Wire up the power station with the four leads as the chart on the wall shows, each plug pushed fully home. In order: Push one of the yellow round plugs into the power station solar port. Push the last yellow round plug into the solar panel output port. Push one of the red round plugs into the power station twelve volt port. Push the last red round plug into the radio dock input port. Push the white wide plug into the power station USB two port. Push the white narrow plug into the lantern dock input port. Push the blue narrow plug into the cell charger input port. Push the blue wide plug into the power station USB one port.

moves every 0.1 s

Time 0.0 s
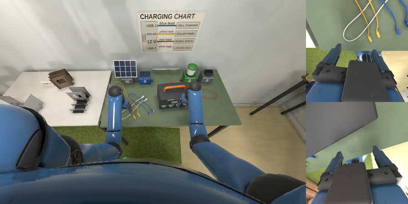C558 R560689355500600500599500483094e557646276 L446689346500600500599500483094e449655269

R500501500 L500501500
R500498500 L500498500
R500491500e500490501 L500491500e500491502
R500484500e500481501 L500484500e500482501
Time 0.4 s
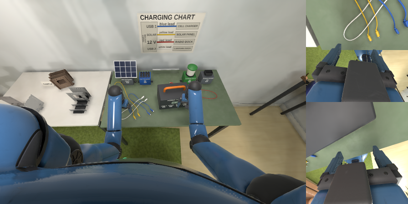C558 R561689355500600500599500483094e557647276 L446689346500600500599500483094e448656269

R500481500e500477501 L500482500e500478501
R500485500e500481501 L500485499e500481501
R500492500e500488501 L500491499e500489501
R500498500
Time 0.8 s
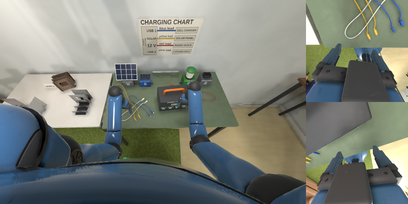C558 R561690355500600500599500483094e557646277 L446689346500600500599500483094e449655270

hold
hold
hold
L501501500500501500460
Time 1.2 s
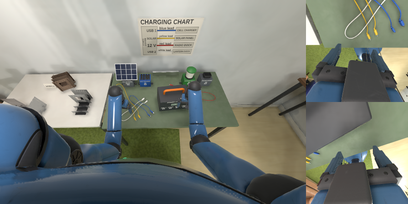C558 R561689355500600500599500483094e557646276 L446689346500600500599500483094e448655269

L503504501501508498460
L506507503501516497460
L510509504501524496500
L513511506501530494460
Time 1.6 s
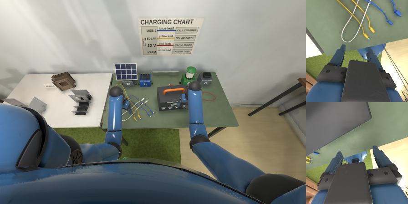C558 R561689355500600500599500483094e557646276 L450692348505600500590495456062e449655270

L514512506501533493460
L515512506501535493500
L515512505502536493500
L515512504502536492500
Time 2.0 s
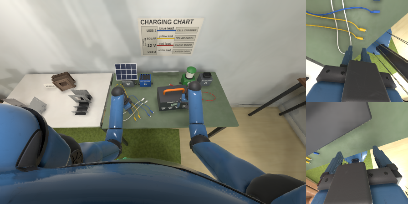C558 R561689355500600500599500483094e557646276 L456697350515599496553489416029e449654273

L514512504501535492500
L514511504501535493500
L514512504502536493500
L513512504502536493500
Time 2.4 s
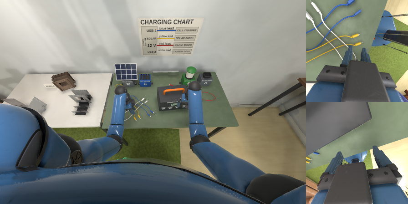C558 R561689355500600500599500483094e557646276 L462702351522597489508487401029e449653278

L513512503501535493500
L512511503501535492500
L511512502502536492500
L510512502502535493500
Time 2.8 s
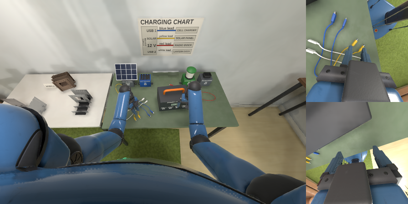C558 R561689355500600500599500483094e557646276 L467707353524595478454491412029e450650286

L508512502502533493500
L506511501501530493500
L504510500501523495500
L502508501501516497500
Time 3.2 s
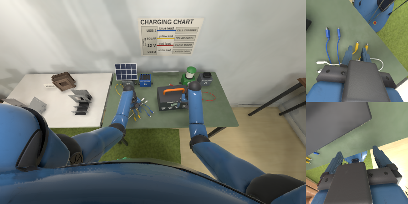C558 R560689355500600500599500483094e557646276 L470711353520593469418499443029e452647292

L500505500501509498500
hold
hold
hold
hold
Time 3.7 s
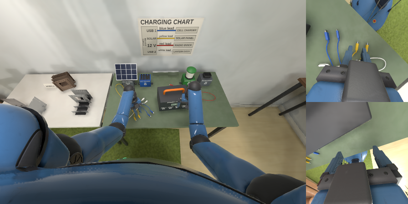C558 R561689355500600500599500483094e557646276 L470712353520593468415500447029e452647293

hold
L500502501
hold
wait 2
L501515497
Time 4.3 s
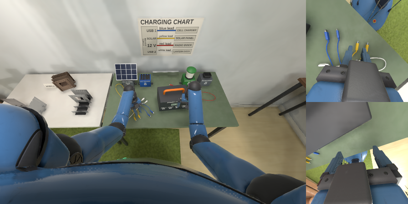C558 R561689355500600500599500483094e557646276 L470712353520593468415500447029e452647293

L501527495
L501527497
L500520500500499500500
L500514500
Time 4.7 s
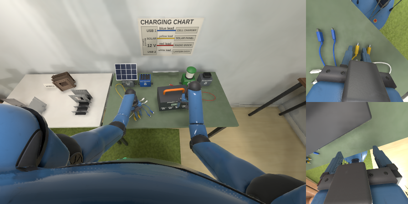C558 R561689355500600500599500483094e557646276 L470721352520593468415500447029e452646295

L500510501
hold
hold
hold
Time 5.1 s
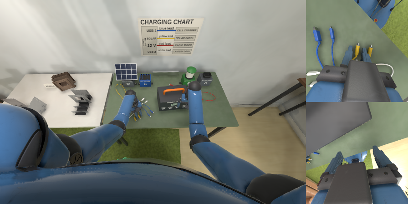C558 R561689355500600500599500483094e557646276 L470724352520593468416500446029e453645295

L500502500500500500471
hold
hold
hold
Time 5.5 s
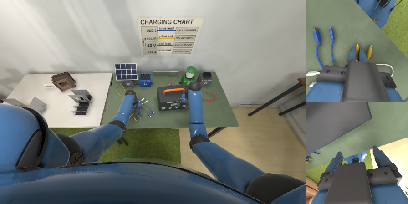C558 R561689355500600500599500483094e557646276 L470725352520593468416500446011e453645295

hold
hold
hold
hold
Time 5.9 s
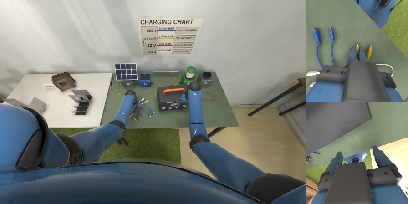C558 R561689355500600500599500483094e557646276 L470725352520593468416500446011e453645295

L500497500
L500493500
L500488500
R500501500500500500460 L501485500500499500500
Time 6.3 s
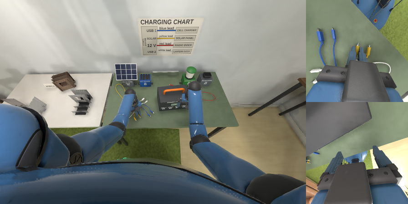C558 R561689355500600500599500483094e557646276 L470720352520593469416500446011e452646294

R502499499502500500460 L503486498500493501500
R505497498504501499460 L506489496501486502500
R508495496506502498460 L512490491501478503500
R510493495508502498460 L518488486501473503500
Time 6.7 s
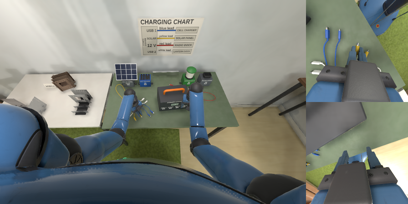C558 R563688354501600505598500482057e557648273 L473715350523594474429498430011e452650286

R512492495509501499471 L522488481502471502500
R512492495509501499500 L525489478502471502500
R511492495509502498500 L527490476501471502500
R511492495508502498500 L527491476500471502500
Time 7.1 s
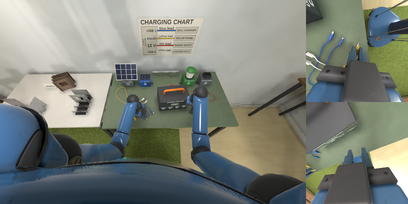C558 R568683352504598521598500479028e558651265 L485709340528596490471499404011e452655269

R511493496508502498500 L526492477500472501500
R510493496508502498500 L526493478501473501500
R510493496508501498500 L526494479501473501500
R510493496508501498500 L525494481501474500500
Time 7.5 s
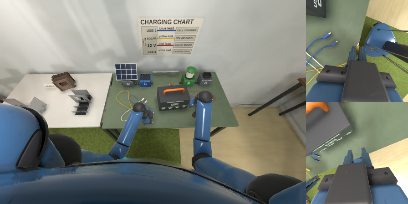C558 R573679350508594532597500477028e558653258 L497705330527596503512500401011e451657255

R510493496507502498500 L524495483500474500500
R510492496507502499500 L523496487500474500500
R510492496508502499500 L522497492501474500500
R510493495508502498500 L522497499501473499500
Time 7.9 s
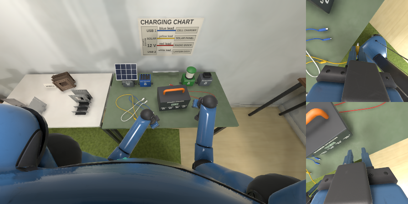C558 R577675348511590543597501474028e558655251 L507703325523596515550501413011e448657251

R511492495508501498500 L521498507501471499500
R511491495508501498500 L520500514502469499500
R512490495509502498500 L520500521503468499500
R512490494509502498500 L519501526503468498500
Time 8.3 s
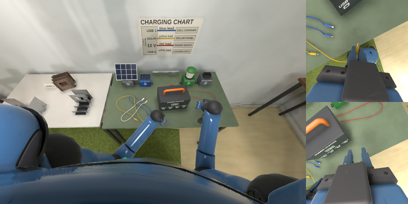C558 R582671346514584552596501472028e558656244 L515702331516595526580503440011e453657256

R512490494509502498500 L518501530503467498500
R512490494509502497500 L518502531503466498500
R511491495509502497500 L516503529503468498500
R510492495508502498500 L513503527503472498500
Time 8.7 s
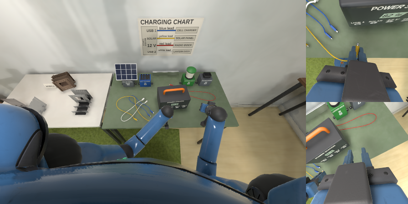C558 R587667344518576563595502470028e556657236 L522703344503594535599502486011e464654267

R507493496506502499500 L510503521502478498500
R505495497504501499500 L507503514502484499500
L503503507501492499500
R500501499501500500500
